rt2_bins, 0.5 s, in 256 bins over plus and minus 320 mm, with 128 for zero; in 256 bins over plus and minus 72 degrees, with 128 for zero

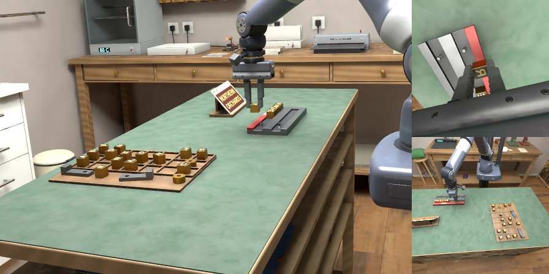R 554 -256 937, 0 1 -100, 100 7 0, 23. Base. Camera 13 1096 1243, 45 -86 -26, -89 -45 -6

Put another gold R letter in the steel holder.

0 121 107 125 128 128 129 255 128 128 128
